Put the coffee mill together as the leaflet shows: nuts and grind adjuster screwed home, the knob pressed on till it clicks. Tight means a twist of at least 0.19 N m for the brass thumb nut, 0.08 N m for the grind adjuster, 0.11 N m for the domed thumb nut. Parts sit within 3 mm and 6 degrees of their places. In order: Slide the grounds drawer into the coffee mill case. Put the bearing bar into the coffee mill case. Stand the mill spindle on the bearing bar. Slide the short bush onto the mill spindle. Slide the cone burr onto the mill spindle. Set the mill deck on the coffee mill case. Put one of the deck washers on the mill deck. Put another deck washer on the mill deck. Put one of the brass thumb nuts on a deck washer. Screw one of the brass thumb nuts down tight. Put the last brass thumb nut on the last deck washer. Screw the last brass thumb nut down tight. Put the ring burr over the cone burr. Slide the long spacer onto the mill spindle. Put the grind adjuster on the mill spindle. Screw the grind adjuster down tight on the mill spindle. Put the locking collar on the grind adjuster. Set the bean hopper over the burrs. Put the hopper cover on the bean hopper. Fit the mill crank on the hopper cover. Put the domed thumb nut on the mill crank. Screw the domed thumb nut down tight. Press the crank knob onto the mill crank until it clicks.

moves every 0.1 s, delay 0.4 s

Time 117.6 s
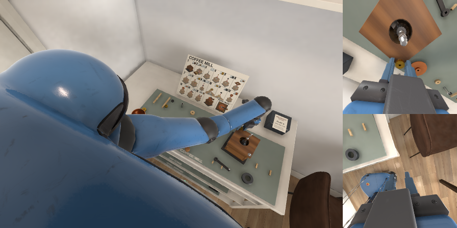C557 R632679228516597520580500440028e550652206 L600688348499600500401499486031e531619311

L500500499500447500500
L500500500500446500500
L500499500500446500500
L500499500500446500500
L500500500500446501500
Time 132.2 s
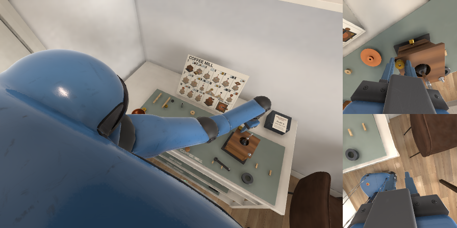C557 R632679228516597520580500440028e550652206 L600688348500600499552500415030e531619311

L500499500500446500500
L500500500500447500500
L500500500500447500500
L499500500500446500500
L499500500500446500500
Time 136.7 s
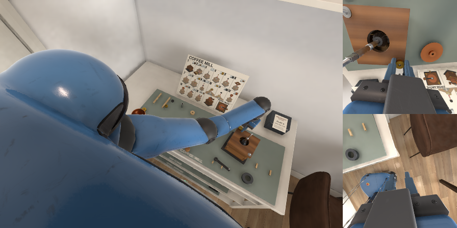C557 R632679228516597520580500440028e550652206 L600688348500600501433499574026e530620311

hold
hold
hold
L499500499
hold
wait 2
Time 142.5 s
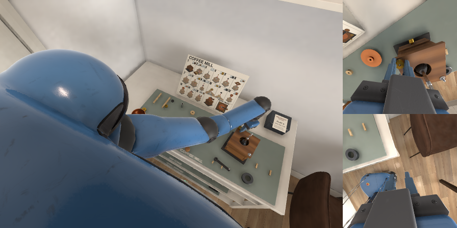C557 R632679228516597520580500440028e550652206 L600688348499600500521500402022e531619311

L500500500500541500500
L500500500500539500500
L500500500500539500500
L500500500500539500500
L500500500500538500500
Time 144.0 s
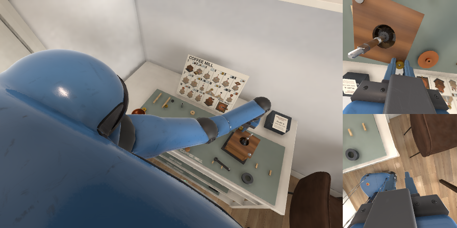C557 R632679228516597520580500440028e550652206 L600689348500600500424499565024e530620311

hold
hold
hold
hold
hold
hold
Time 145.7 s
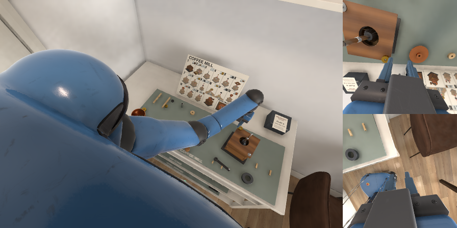C557 R632679228516597521580500440028e550652206 L585682356500600501416500555039e519629311

L446514529500474500500
L446514529500473500500
L446514529500473501500
L447514529500474501500
L447514529500474500500
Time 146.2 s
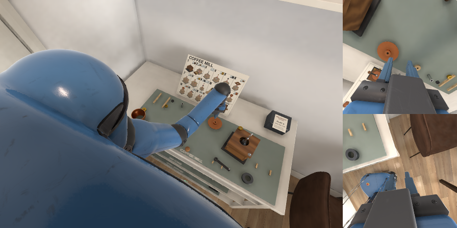C557 R632679228516597521580500440028e550652206 L555689372500600500400500506039e501638313

L446514528501473500500
L446514529501473501500
L446514529500474501500
L447513529500474500500
L451513527501476500500
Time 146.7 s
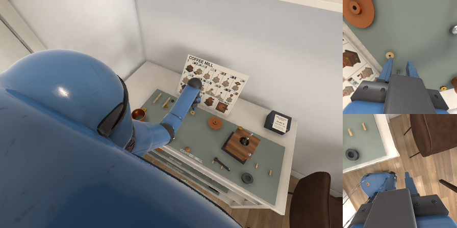C557 R632679228516597521580500440028e550652206 L524698388500600500411500455039e488641317

L457511524501479501500
L469508517500484501500
L482504510500491500500
L492502504501496500500
hold
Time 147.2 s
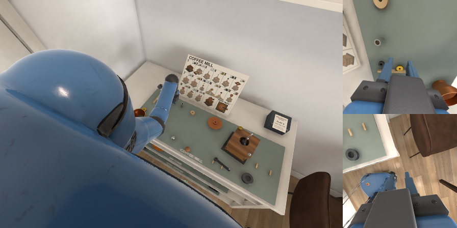C557 R632679228516597520580500440028e550652206 L496705403500600500442500419039e479637326

hold
hold
hold
hold
L500503500
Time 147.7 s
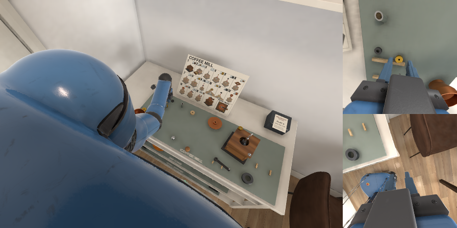C557 R632679228516597520580500440028e550652206 L491707406500600500450500414039e478636328

L500508500
L501514501
L501518500
L500515500
L500509500
L500504500
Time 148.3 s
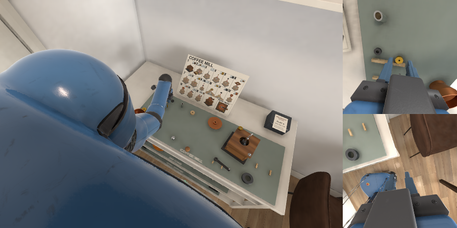C557 R632679228516597520580500440028e550652206 L491709406500600500449500414039e478635329

hold
hold
L500499500500500500480
hold
hold
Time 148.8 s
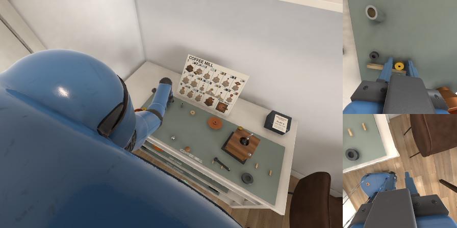C557 R632679228516597520580500440028e550652206 L491715406500600500449500414039e478634331

hold
hold
hold
hold
L500496500
L500493500
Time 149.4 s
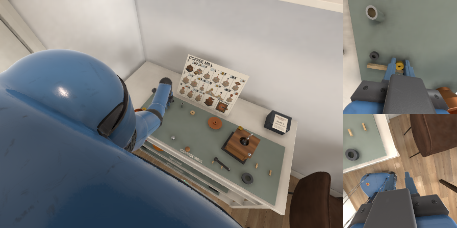C557 R632679228516597520580500440028e550652206 L491715406500600500449500414024e478634331

L500489499
L500486499
L500489500
L499493500
L499496500
hold
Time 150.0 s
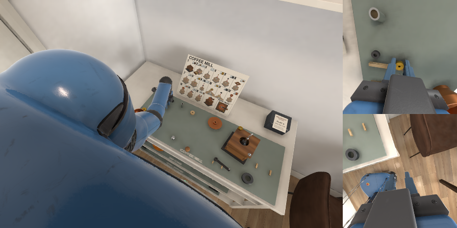C557 R632679228516597520580500440028e550652206 L492711406500600500449500414024e478636329

hold
hold
L506498495500495500500
L514495488500488500500
L525490478500478500500
L536486468500468500500
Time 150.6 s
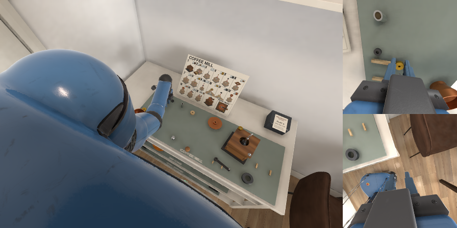C557 R632679228516597520580500440028e550652206 L491709406500600500449500414024e478636329

L543484462500461500500
L546484458499458500500
L548484457499457500500
L548484458499456499500
L548484458499456499500
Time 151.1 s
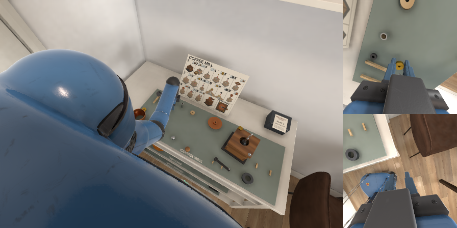C557 R632679228516597520580500440028e550652206 L507703393500600501496501400024e482642316

L548484458499456499500
L548484458500456500500
L548484458500456500500
L548484458499457499500
L549483458499457499500
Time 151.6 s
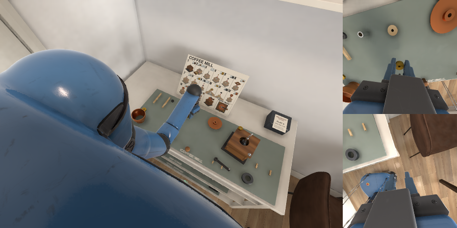C557 R632679228516597520580500440028e550652206 L534694369500600500572500431024e488646305

L549483458500456499500
L549485458500456500500
L549487458500456500500
L549490457500455499500
L549494457500455499500
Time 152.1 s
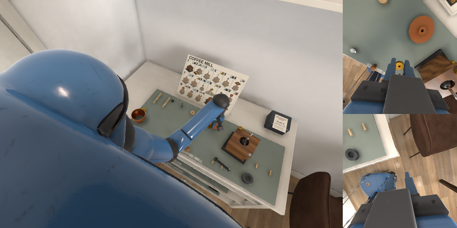C557 R632679228516597520580500440028e550652206 L561685346500600501600500508024e498644299

L549496457500456499500
L547497460500458499500
L542498464500462499500
L531498473500472499500
L519498484500483499500
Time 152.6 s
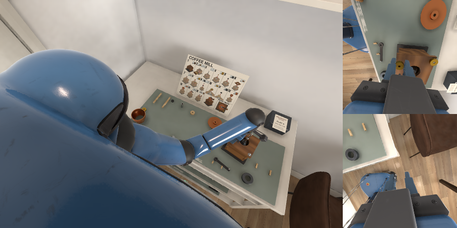C557 R632679228516597520580500440028e550652206 L588680322499600501559500581024e515637295

L508499493499492499500
hold
L500499501500500500500
hold
L500500500
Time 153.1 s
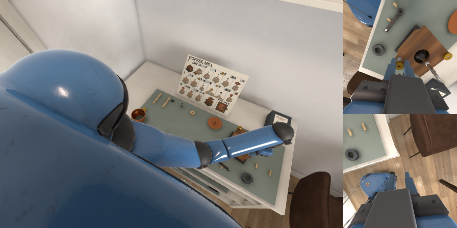C557 R632679228516597520580500440028e549652206 L602680310499600501518499598024e525631292

L500504500
L500509500
L500512501
L500512501
L500510500
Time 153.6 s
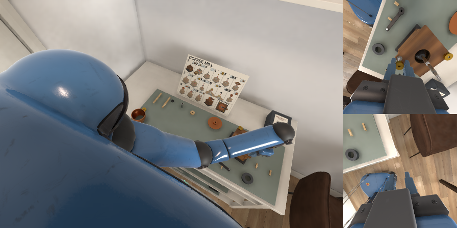C557 R632679228516597520580500440028e550652206 L602680310499600501517500599024e525631292

L500508500
L500506500
L500504500500504500500
L501502501500524500500
L501502502500545500500
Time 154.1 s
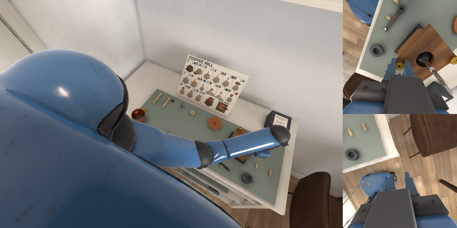C557 R632679228516597520580500440028e550652206 L603686310499600500517500599024e525631291

L502502502500554500500
L502502502500556500500
L502502502500557500500
L503502501500557500500
L503502501500557500500
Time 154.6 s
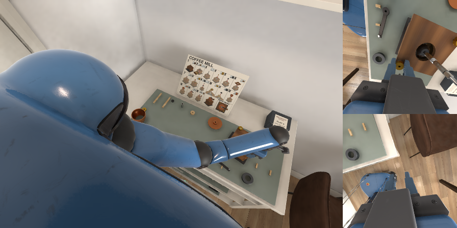C557 R633679228516597520580500440028e550652206 L603687311500600501568500573024e526631292

L503502500500557500500
L503502500500556500500
L503502499499556500500
L502502499499557500500
L502502498500557499500
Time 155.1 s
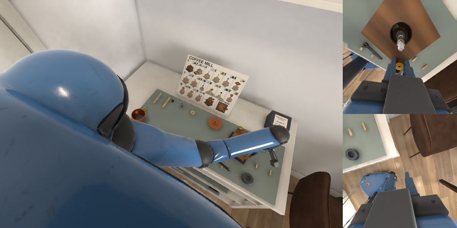C557 R633679228516597520580500440028e550652206 L604687311500600501599500484023e526630292

L501502498500556499500
L501502498500556500500
L500502498500557500500
L500502498500557500500
L499502498500557500500
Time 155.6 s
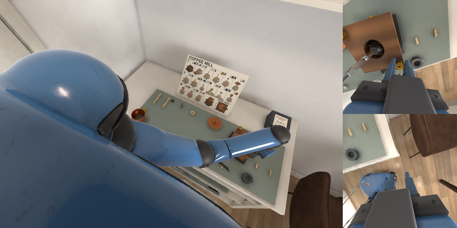C557 R632679228516597520580500440028e550652206 L605687310501600499523499403023e527630292

L499502498500556500500
L498502499500556500500
L498502499500557500500
L498502500500557500500
L498502500500557500500
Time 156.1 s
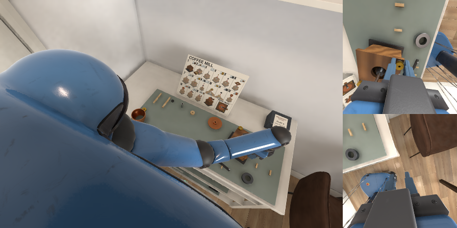C557 R633679228516597520580500440028e550652206 L605687309500600499425499434023e527630292

L498502501500557500500
L498502501500556500500
L498502502500556500500
L499502502500553500500
L499502502500533500500
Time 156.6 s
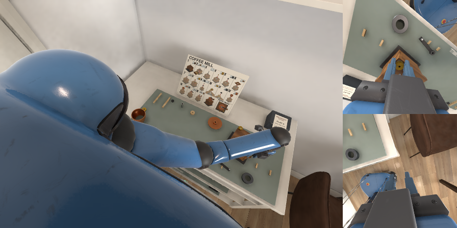C557 R633679228516597520580500440028e550652206 L604687309499600500407499536023e526631291

L500502501500511500500
hold
hold
L500502500500501500510
L500502500500501501507
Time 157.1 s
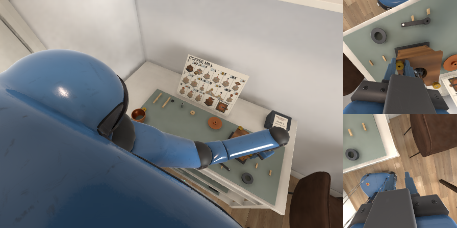C557 R633679228516597520580500440028e550652206 L603687309500600500453499588023e525631291

hold
L500502500500500500500
hold
hold
L501499501500487500500
L503498502500465500500
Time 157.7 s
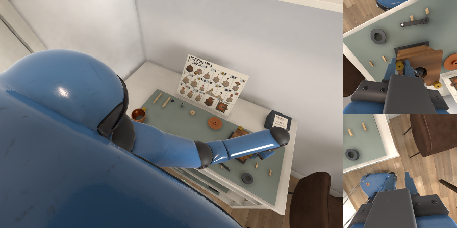C557 R632679228516597520580500440028e550652206 L603688309499600500454499589030e525631291

L503499502500451500500
L502500501500447500500
L500500500500446500500
L500499499500446500500
L499500499500447500500
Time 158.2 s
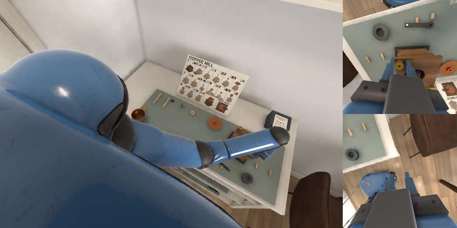C557 R632679228516597520580500440028e550652206 L604687310499600500426499567030e527630292

L500500500500447500500
L500500500500446500500
L500499500500446500500
L500500500500446500500
L500500500500446500500
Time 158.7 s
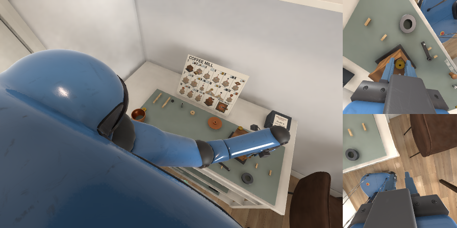C557 R632679228516597520580500440028e550652206 L604688310500600499404499471030e526630292

L500500500500447500500
L500499500500446500500
L500499500500446500500
L500500500500447500500
L500500500500446500500
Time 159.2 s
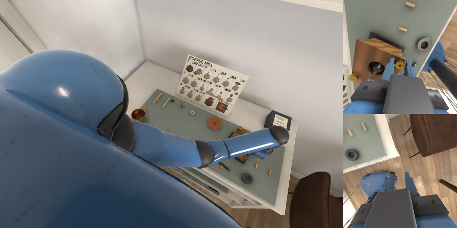C557 R632679228516597520580500440028e550652206 L604688310501600499477499403030e526631292

L500500500500446500500
L500500500500446500500
L499500500500446500500
L499499500500447500500
L500499500500447500500
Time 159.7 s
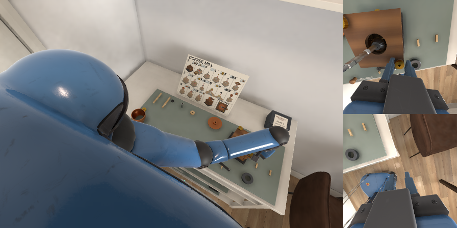C557 R632679228516597520580500440028e550652206 L604688310501600500573500431030e526631292

L500500500500446500500
L500500500500446500500
L500500500500446500500
L500500500500446500500
L499500500500459500486
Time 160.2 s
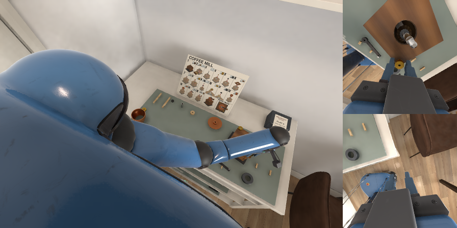C557 R632679228516597520580500440028e550652206 L604687310500600501596500528030e526630291

L499499500500481500500
hold
L500500500
hold
hold
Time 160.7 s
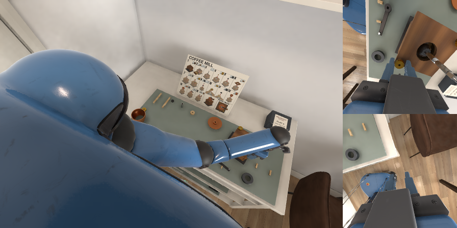C557 R632679228516597520580500440028e550652206 L604688310499600500541500591030e526630292

hold
L500500501501500500492
L500500500501513500500
L500500500500535499500
L500500500500549499500
L500500501500553500500
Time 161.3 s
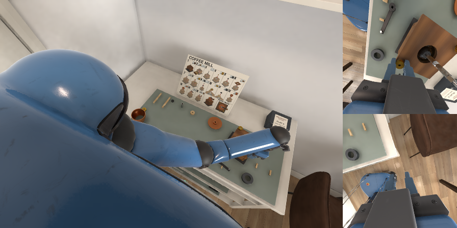C557 R632679228516597520580500440028e550652206 L604688310499600500538500593024e526630292

L501500500500554500500
L501500500500553500500
L501500500500554500500
L500500500500554500500
L500500500500554500500
